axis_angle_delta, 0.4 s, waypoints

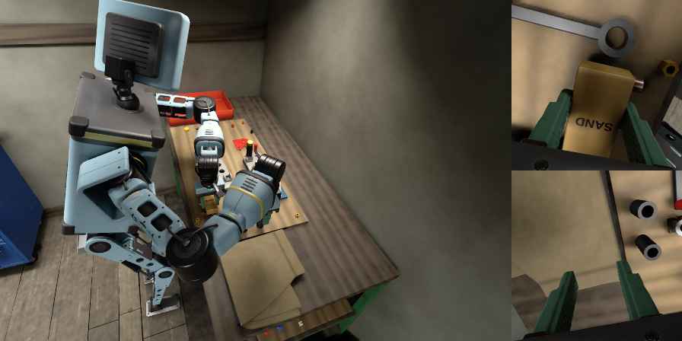R 439 -381 203, 0 0 -100, 2 100 0, 41. L 311 -154 53, 0 -1 -100, -100 -1 0, 49. Base. Camera 164 -874 903, 32 67 -67, 93 -35 9

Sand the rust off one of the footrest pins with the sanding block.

right position: 0.0 0.0 0.0
left position: 0.0 0.3 -0.5; rotation: -0.64 0.02 0.77 0.2; gripper: 3.9
base: 0.0 0.0 0.0
